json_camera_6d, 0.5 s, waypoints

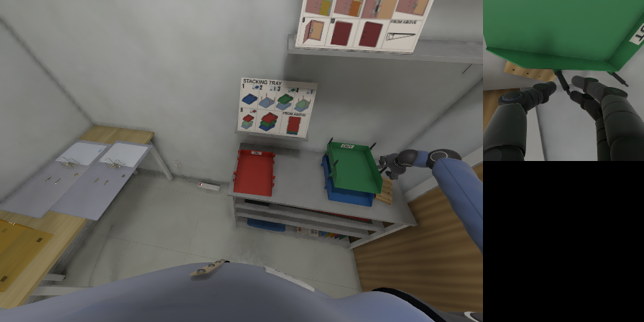R 850 43 941, 42 21 88, -9 -96 27, 25, tips 0 -25 177, 15 24 178, -15 23 178. Base. Camera 977, -1 -63 -78
{"arm": {"position": [0.850, 0.043, 0.941], "rotation": [-0.904, 0.191, 0.382, -0.087, -0.958, 0.272], "gripper": 0.025, "thumb": [0.000, -0.025, 0.177], "index": [0.015, 0.024, 0.178], "middle": [-0.015, 0.023, 0.178]}, "base": [0.000, 0.000, 0.000]}

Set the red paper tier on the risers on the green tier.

{"arm": {"position": [0.847, 0.009, 0.894], "rotation": [-0.904, 0.191, 0.382, -0.087, -0.958, 0.272], "gripper": 0.036, "thumb": [0.000, -0.030, 0.177], "index": [0.015, 0.029, 0.178], "middle": [-0.015, 0.029, 0.179]}, "base": [0.000, 0.000, 0.000]}
